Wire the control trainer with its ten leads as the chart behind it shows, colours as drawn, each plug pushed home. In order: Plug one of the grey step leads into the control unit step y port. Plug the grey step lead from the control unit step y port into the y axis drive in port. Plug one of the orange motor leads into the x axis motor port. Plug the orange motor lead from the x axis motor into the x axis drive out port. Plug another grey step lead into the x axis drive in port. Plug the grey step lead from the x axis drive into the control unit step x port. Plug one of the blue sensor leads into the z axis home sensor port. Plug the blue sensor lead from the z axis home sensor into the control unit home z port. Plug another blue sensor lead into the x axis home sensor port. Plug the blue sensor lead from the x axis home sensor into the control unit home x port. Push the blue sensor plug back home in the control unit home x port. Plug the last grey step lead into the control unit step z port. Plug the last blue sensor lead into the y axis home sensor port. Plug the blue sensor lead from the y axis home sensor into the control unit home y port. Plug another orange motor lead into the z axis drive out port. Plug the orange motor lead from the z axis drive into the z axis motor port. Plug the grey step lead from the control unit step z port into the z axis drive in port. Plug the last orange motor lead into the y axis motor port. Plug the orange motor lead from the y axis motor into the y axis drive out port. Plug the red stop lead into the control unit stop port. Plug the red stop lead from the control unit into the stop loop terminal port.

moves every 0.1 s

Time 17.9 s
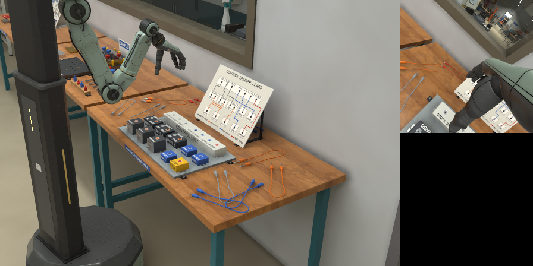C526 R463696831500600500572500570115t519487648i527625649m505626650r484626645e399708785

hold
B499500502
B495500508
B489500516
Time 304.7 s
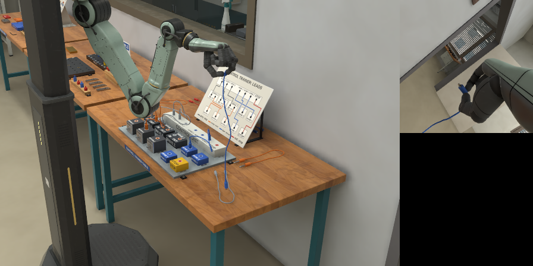C526 R525644661536583457582450471000t523542629i525567631m508554576r486552567e447689705

hold
hold
hold
hold
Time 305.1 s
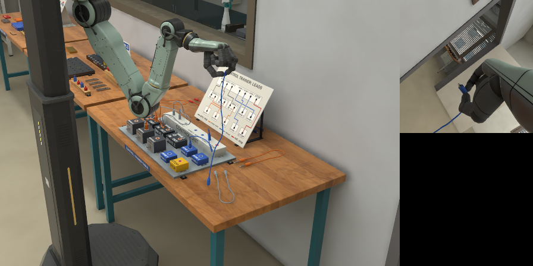C526 R525644661536583457582450471000t523542629i525567631m508554576r486552567e447689705

hold
hold
hold
hold
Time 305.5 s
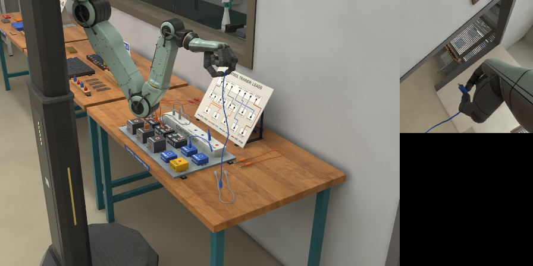C526 R525644661536583457582450471000t523542629i525567631m508554576r486552567e447689705

hold
hold
hold
hold
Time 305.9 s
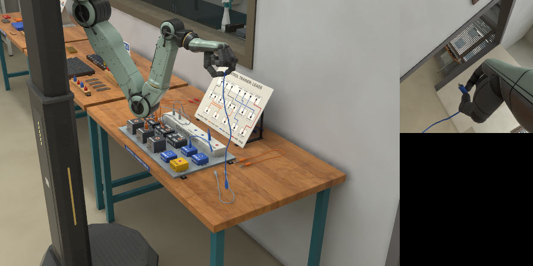C526 R525644661536583457582450471000t523542629i525567631m508554576r486552567e447689705

hold
hold
hold
hold
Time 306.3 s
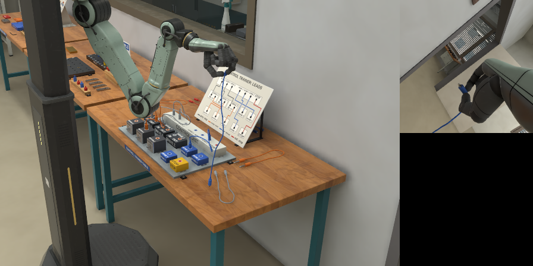C526 R525644661536583457582450471000t523542629i525567631m508554576r486552567e447689705

hold
hold
hold
R502500501
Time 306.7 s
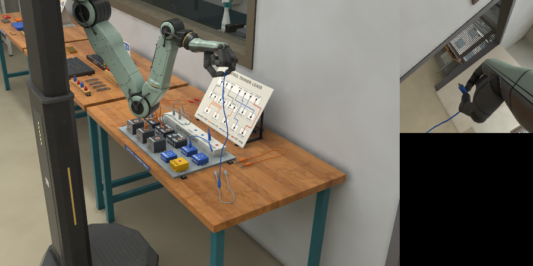C526 R525644661536583457582450471000t523542629i525567631m508554576r486552567e447689705

R503500502501500500500
R506501504
R509501506501499500500
R512501508502499500500
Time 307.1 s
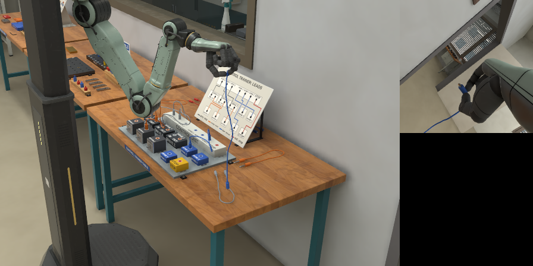C526 R528645663536584458582450471000t523542629i525567631m508554576r486552567e449689706

R515501509502499500500
R519502512502499500500
R522502515503499499500
R525502517504499499500
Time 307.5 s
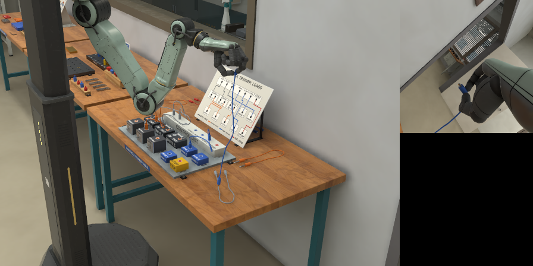C526 R536645668537585462582451470000t523542629i525567631m508554576r486552567e452687708

R528501519505499499500
R532502521505500498500
R534503523505500498500i501494497
R534506523506500498500
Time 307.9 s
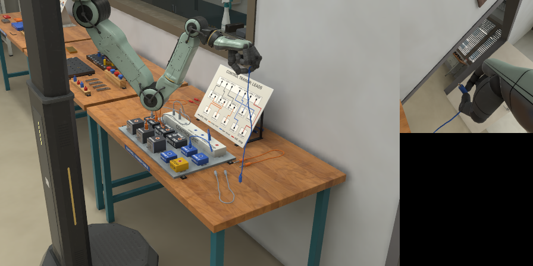C526 R550647678538587469582453467000t523542629i525567631m508554576r486552567e459684713

R534508523506501498500t500507497i501493496
R529511521506502498500t501508496i502492495
R523513519506502497500t501509496i502491495
R516515516506504496500t502510495i502490495
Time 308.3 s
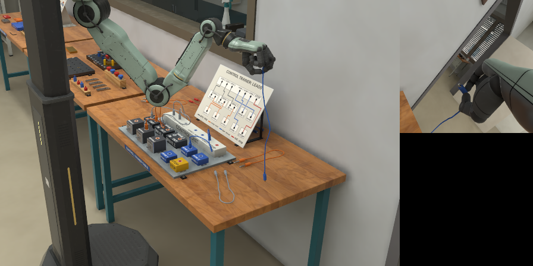C526 R562651686539589476580454461000t522543629i525567631m508554576r486552567e462682718

R510516513506505495500t502511494i502490494
R504519510506505495500
R497521506506506495500t501510495i501492495
R490524504506507495500t501506497i500495497
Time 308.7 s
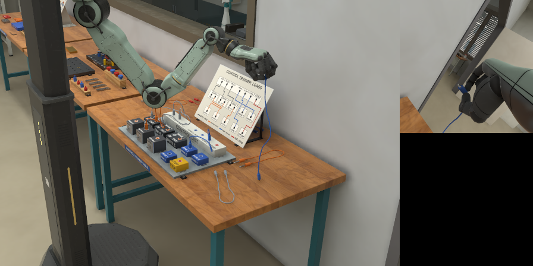C526 R565660692544588482572454449000t523543628i526566630m508554576r486552567e457686722

R485526501505507495500t501505498i500496498
R478528499505507495500
R472530496505508495500
R468531494505509495500
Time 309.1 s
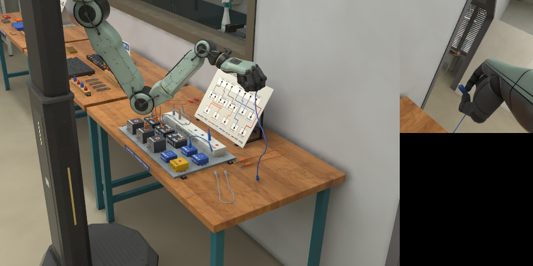C526 R556672692549586484562453438000t523542629i525567631m508554576r486552567e443695724

R465530492505509495500i501495497
R464530491504509495500t501507497i501493497
R464530489503509496500t501508496
R466531487503509497500t501509496i502492496
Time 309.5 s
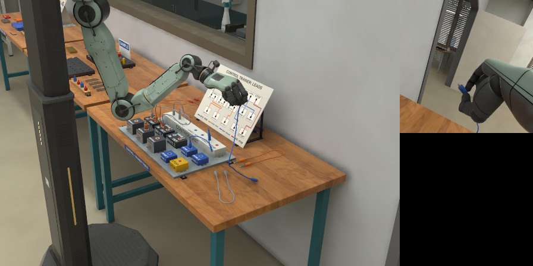C526 R541685687553583482549453427000t523542629i525567631m508554576r486552567e422702726

R469531485504509497500t501510495i502491495
R473532483503509498500t501509496
R476532480503509500500t501506497i501495497
R481532479503509500500t501505498i500496498
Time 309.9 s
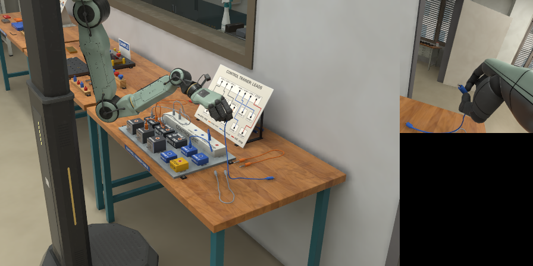C526 R528699680553583480537456418000t523543629i525567631m508554576r486552567e408705728

R485532477502509500500t501506497i500495497
R490533476502508502500t501505498
R496533477503507503500t501506497
R502533478503507503500t501507497i501494497
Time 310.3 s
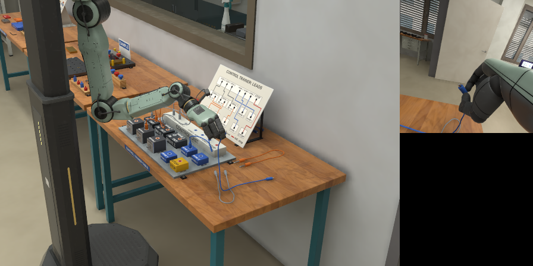C526 R524714669549584477528460413000t523542629i525567630m508554576r486552567e405705728

R506533479502506504500t501508496i501493496
R511533482502505505500t501509496i502492496
R516533485502504506500t501510495i502491495
R520534489502503506500t501511495i502490495
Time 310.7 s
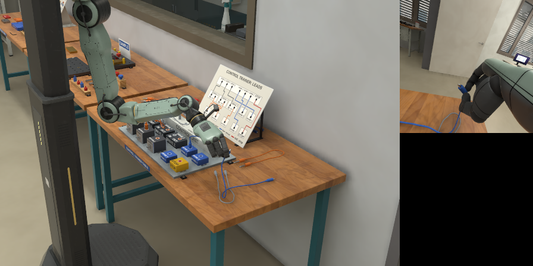C526 R528729661541588477524465409000t523543629i525567630m508554576r486552567e413704725

R523534492503501508500
R525534496503500509500
R525534499503500510500t502512494
R524533502503499510500
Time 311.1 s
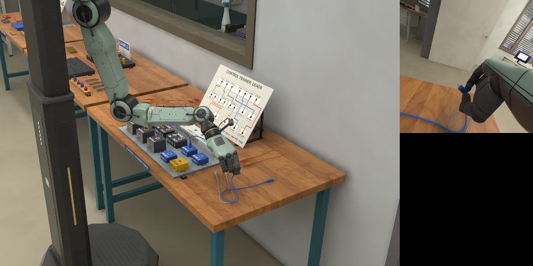C526 R538745659528594480527473408000t522543629i525567630m508554576r486552567e427701721

R523530504504498510500
R520527505504498510500
R518525506503498510500
R516522506503498509500
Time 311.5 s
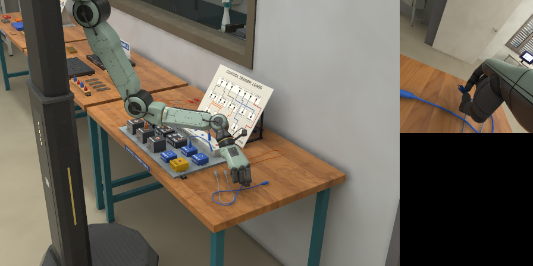C526 R547758661514598486533482407000t522543629i525567630m508554576r486552567e443694718

R514519505503498508500
R511516504502498507500
R508513503502499506500
R505510502502499505500
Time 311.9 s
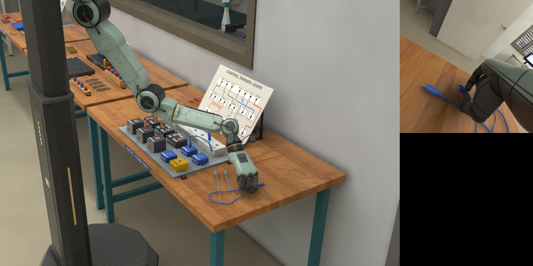C526 R551766663503599489537489408000t522543629i525567630m508554576r486552567e455687715

R504507502501499504500
R502505501t502510495i501491496
R501502501500500501500t502506497i501494498
Rt501505498i501495498
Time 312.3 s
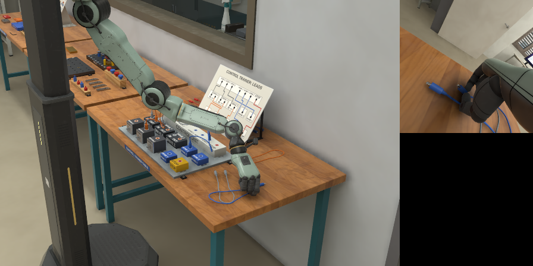C526 R552768663499599490538491408000t522543629i525567631m508554576r486552567e459684715

R500501500
Ri501494497
Rt501506497
Rt501507497
Rt500503498i500498498m500499503r501498503
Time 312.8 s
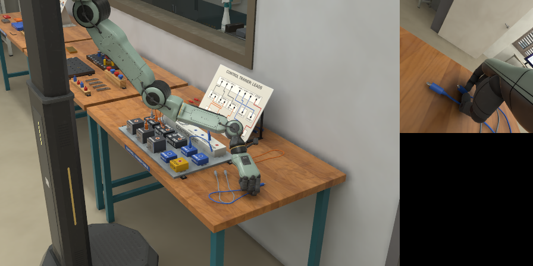C526 R553768663499599490538491408000t522543629i525567631m508554576r486552567e459684715

Rt500496499i499506499m500500507r501499506
Rt500492500i498511500m500497510r501497510
Rt500491501i498512501m500498507r500500508
Ri499507501m500500506r500499506
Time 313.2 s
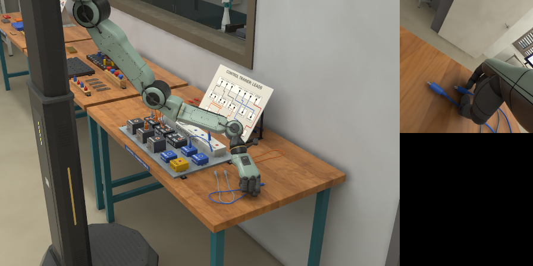C526 R552768663498599490538491408009t522536628i523577631m508551586r487549577e459684715

Ri500502500m500502504r500499503
Rt501498500
hold
R500499501
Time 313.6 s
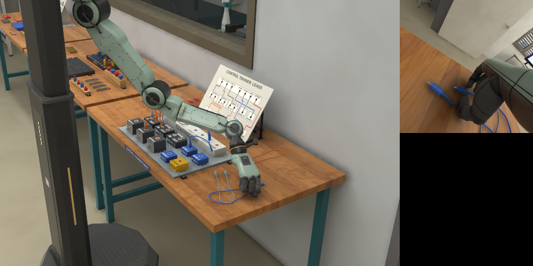C526 R552768663498599490538491408014t522533629i523579631m508553589r487548580e459684715

hold
R500498501
R500497501t500501500
R500492501
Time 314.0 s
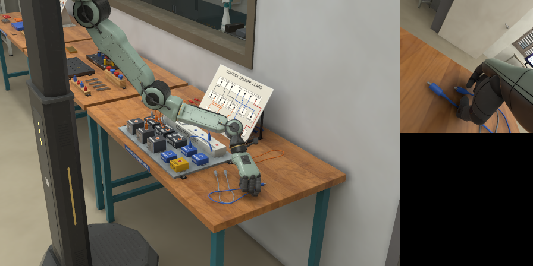C526 R552767664499599490538491408014t523533629i523579631m508553590r487548580e459684715

R499486500
R500481500
R500479500
R500484500
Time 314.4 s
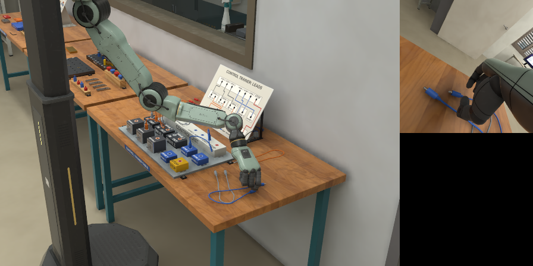C526 R552760664499599490538491408013t523533629i523579631m508553590r487548580e456686716

R500490500
R500495500
hold
R500499500
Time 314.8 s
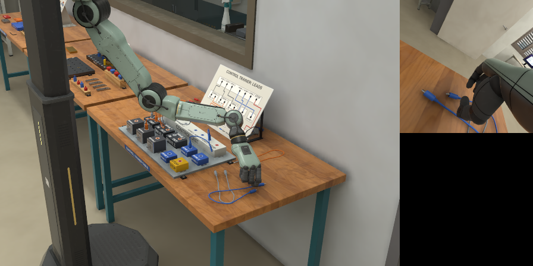C526 R552757664499599490538491408013t523533629i523579631m508553590r487548580e455687716

hold
hold
hold
R500495500
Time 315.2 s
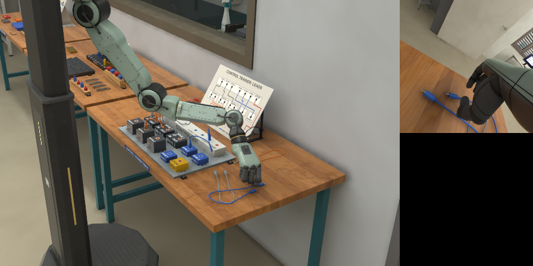C526 R552757664498599490538491408013t523533629i523579631m508553590r487548580e455687716

R501489500501500500500
R502481501502499498500
R504473502502498496500
R506465503503497494500
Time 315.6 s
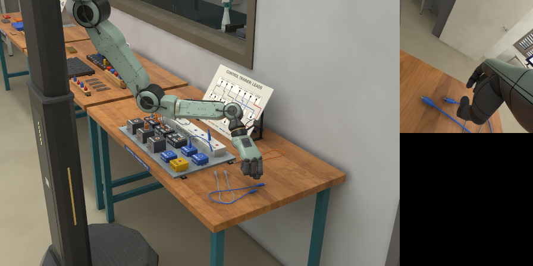C526 R554747665503600492539492408013t523533629i523579631m508553590r487548580e453688716

R509461504505496492500
R512462505506494490500
R513467506507493488500
R513473506507493487500
